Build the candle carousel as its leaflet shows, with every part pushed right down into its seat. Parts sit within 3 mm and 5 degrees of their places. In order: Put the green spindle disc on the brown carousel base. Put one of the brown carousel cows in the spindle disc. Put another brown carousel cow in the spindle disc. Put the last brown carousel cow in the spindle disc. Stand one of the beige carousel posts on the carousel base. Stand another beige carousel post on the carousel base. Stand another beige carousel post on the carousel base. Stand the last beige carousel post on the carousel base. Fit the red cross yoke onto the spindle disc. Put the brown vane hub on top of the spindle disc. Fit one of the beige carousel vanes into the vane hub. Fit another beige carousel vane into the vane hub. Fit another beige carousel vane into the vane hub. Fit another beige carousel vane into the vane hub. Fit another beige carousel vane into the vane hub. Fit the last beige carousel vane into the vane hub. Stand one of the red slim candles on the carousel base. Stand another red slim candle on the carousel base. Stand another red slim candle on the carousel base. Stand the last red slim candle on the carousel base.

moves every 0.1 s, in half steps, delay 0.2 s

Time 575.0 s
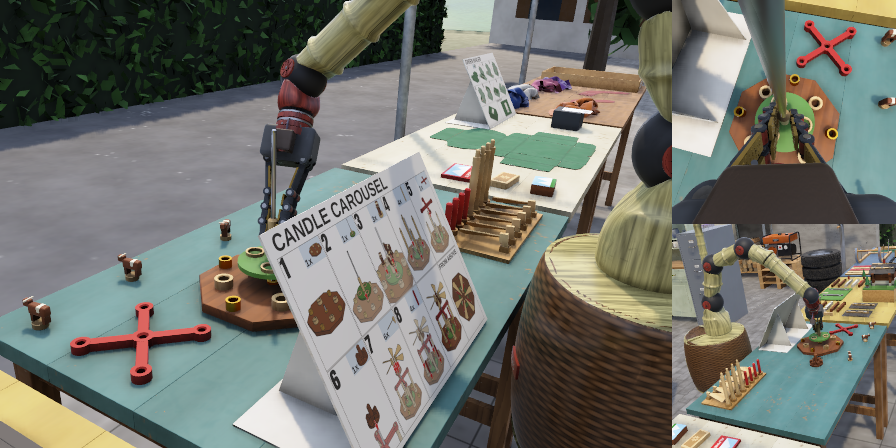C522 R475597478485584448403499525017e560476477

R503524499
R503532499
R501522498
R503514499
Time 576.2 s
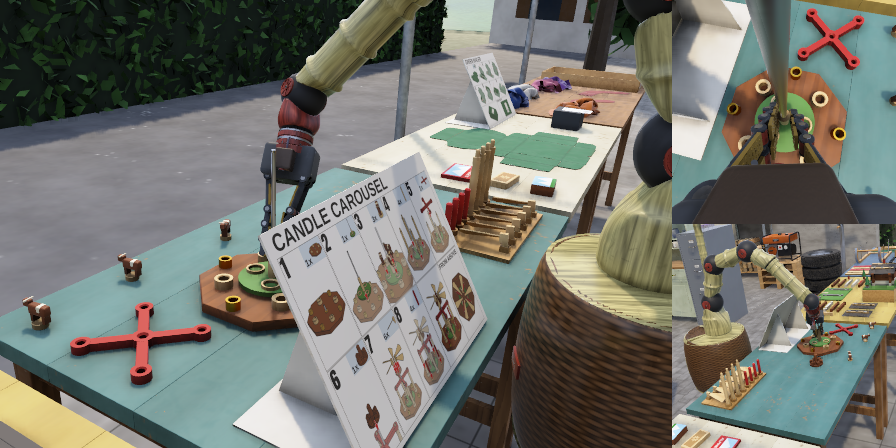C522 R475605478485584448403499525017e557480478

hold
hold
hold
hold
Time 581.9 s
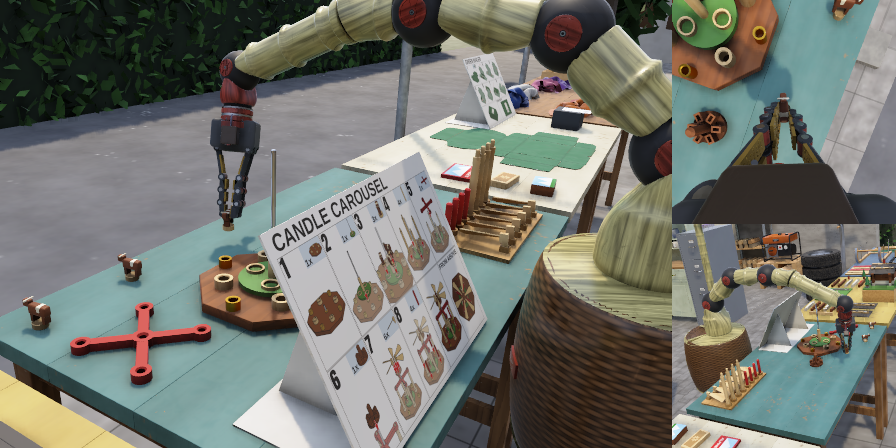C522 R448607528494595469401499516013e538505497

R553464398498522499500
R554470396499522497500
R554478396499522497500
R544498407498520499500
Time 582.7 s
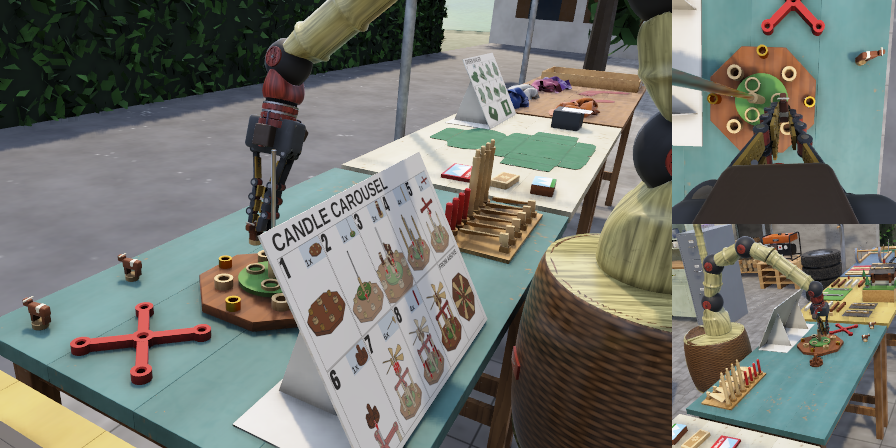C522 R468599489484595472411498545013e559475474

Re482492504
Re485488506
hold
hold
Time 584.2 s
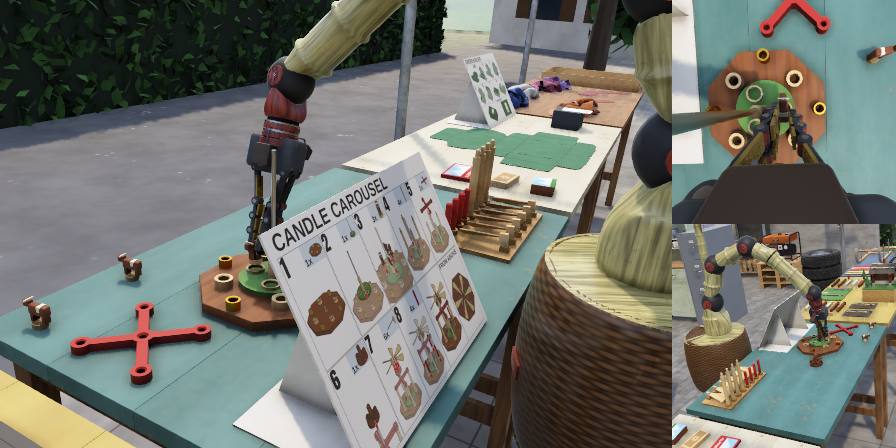C522 R468604485483594472413499550013e557475473

R502510501
R502506501
R503506499
R503504499
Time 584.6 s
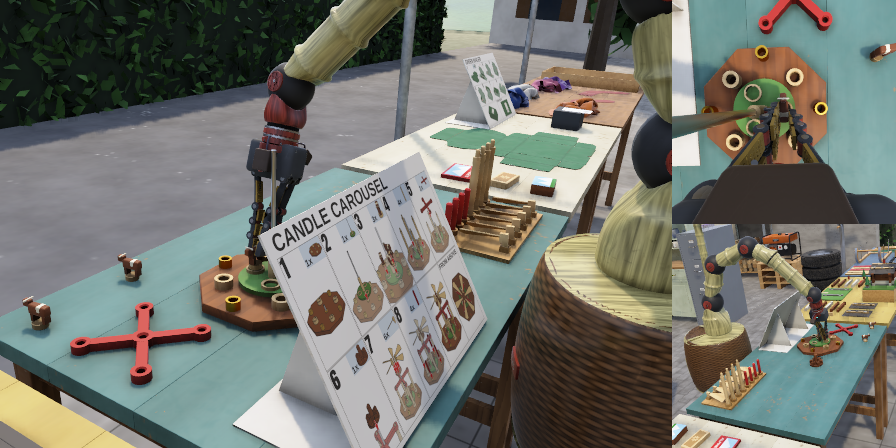C522 R468607485483595472413499550013e556476473

R503504499
hold
hold
R503498499500500500510
R503496499500500500505
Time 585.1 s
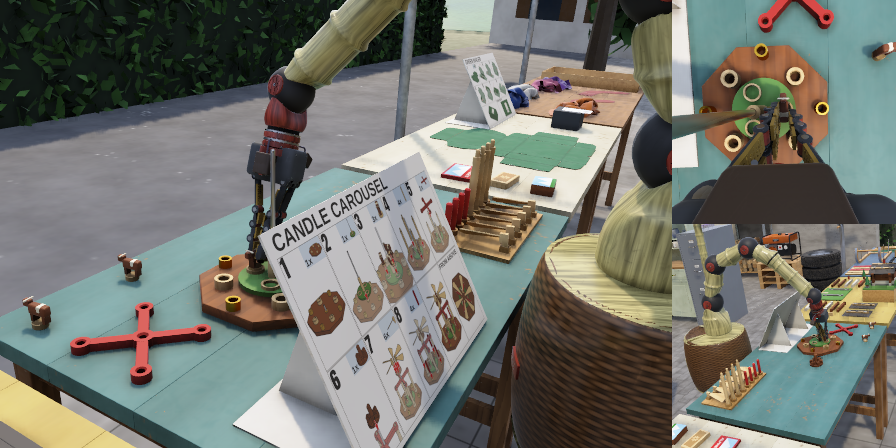C522 R468608485483594472413499550013e555476473

hold
hold
hold
hold
hold
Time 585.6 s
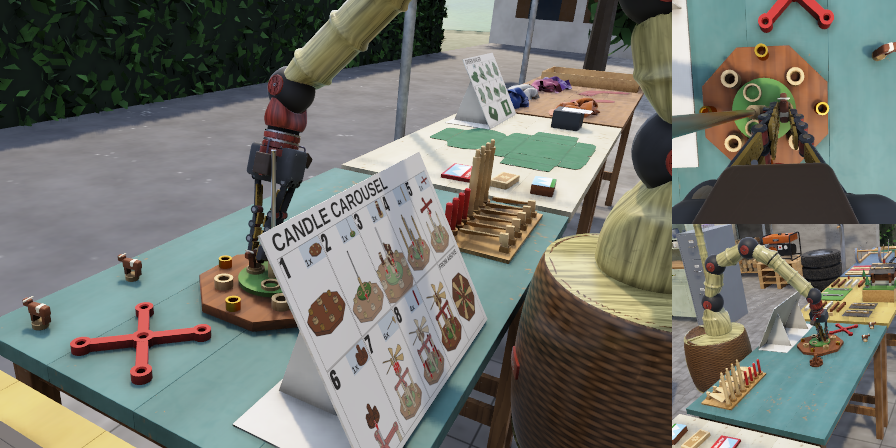C522 R468608485483594472413499550018e555476473

hold
R506474506
R508452513500498500500
R508442520504490499500
R508452520508480496500
R501456523510472495500
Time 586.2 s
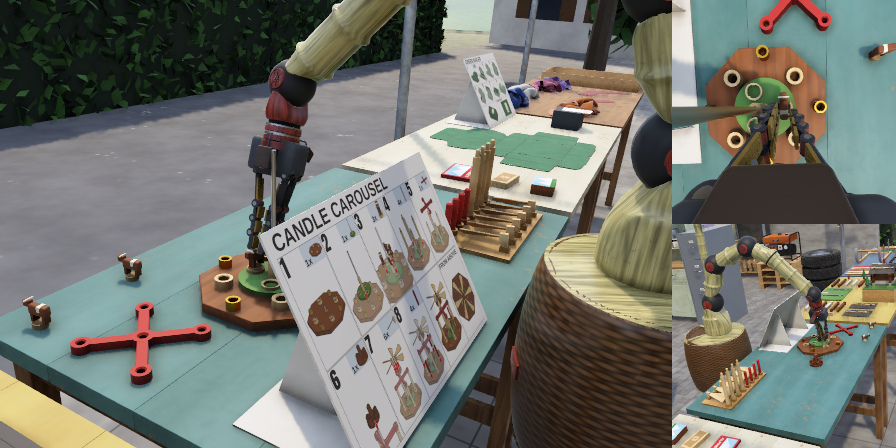C522 R469604486483594472413499549018e558474473

R494460525511466493500
R479468520513462494500
R466478512514462496500
R455486502516462497500
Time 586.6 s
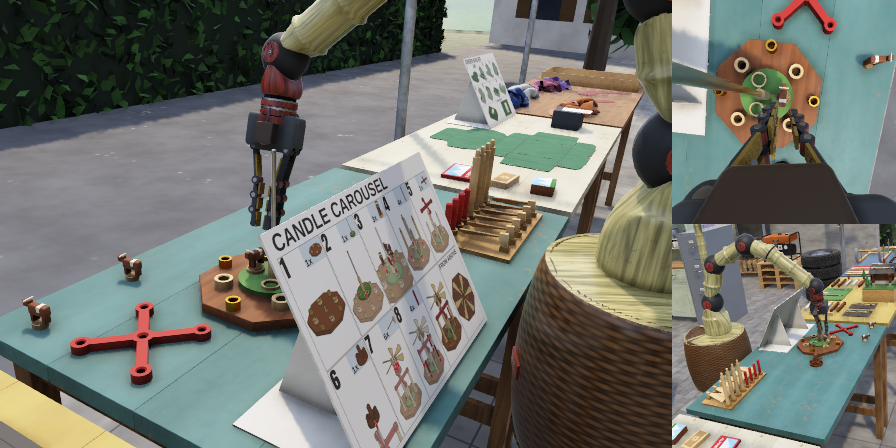C522 R469595491490597476406499533018e558472473

R454490493515464499500
R453496489515464499500
R455498489515464501500
R455500489514462503500
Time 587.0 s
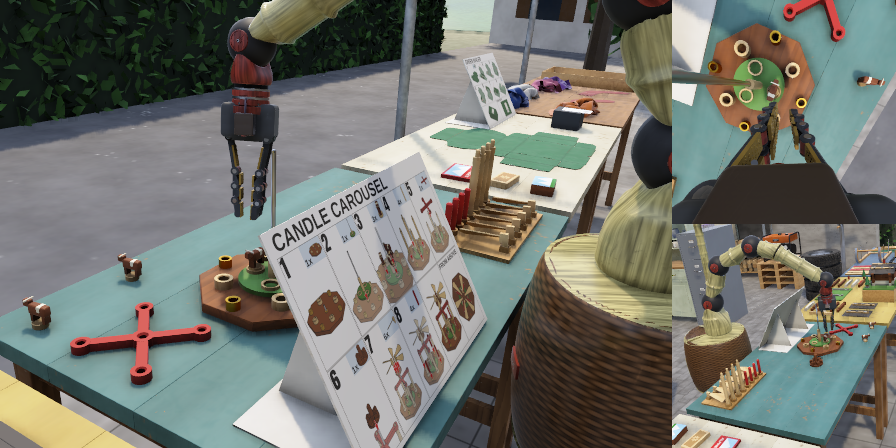C522 R461592492498599484400499507018e550476471

R455500489514462503514
R454500487513464504500
R454502487513464504500
R454502487513464506500
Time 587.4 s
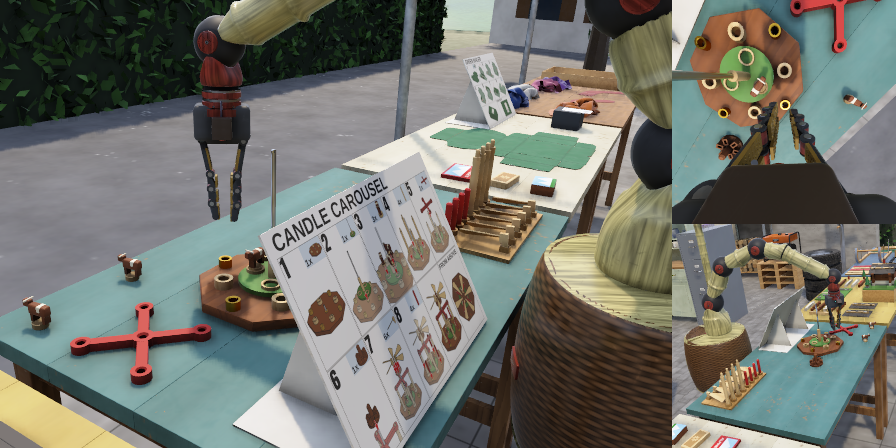C522 R451593490501600494402500481018e543480468

R454502487515464507500
R456504487513464506500
R456504487512462508500
R455508489511462510500
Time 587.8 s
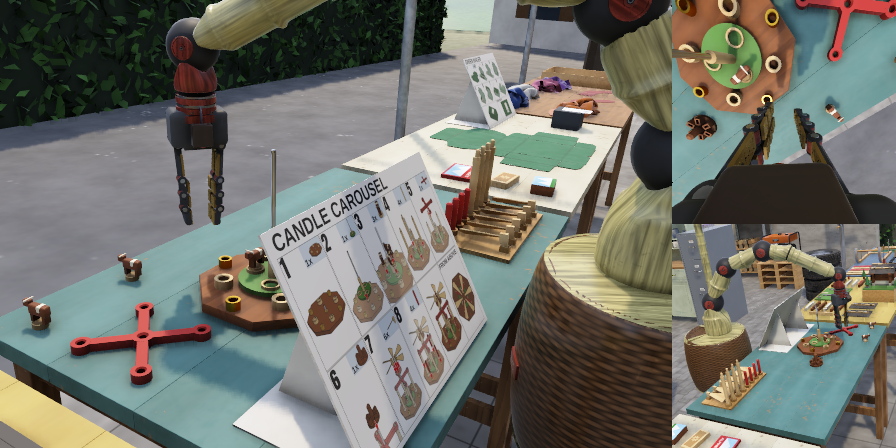C522 R441594487498600503410500457032e538485464

R456508487511464510500
R455512489511464510500
R455514489511462512500
R459518491508462513500
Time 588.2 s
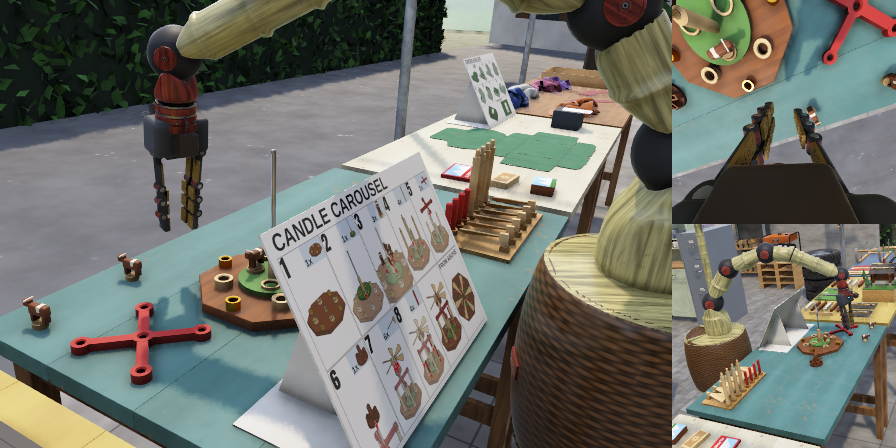C522 R432596484491599510424500435032e535488461

R462520494506464513500
R465526497506464513500
R469530498506464513500
R477532501504470512500
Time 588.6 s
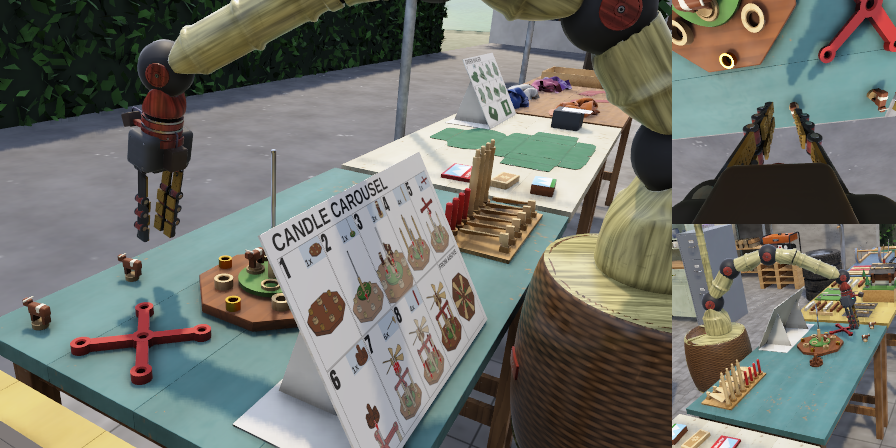C522 R422600482480597513444500417032e533492459

R486528504503478509500
R496516505
hold
R504496501499500502500
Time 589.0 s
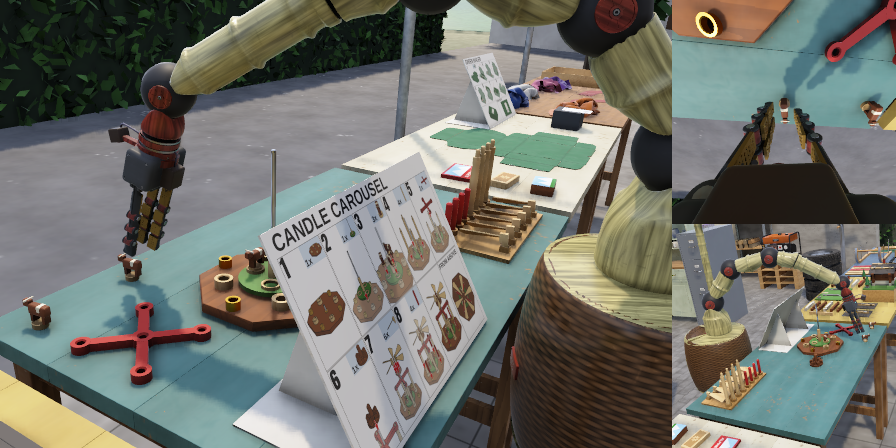C522 R416607482471595512463500407032e531495459

R504498501
hold
R499508502
R494528504
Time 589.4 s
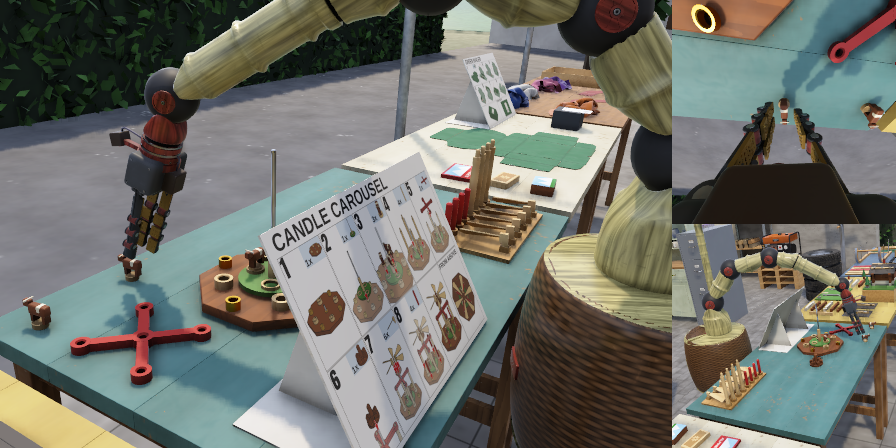C522 R416607482469595511464500407032e531495460

R492542506500500500468
R489540507
R492524504
R499508502
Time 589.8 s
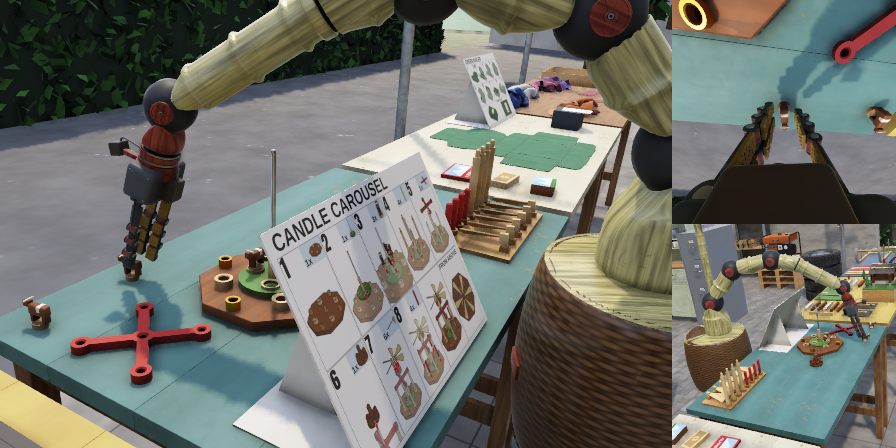C522 R415613482470595511464500407032e529499460

hold
hold
hold
hold
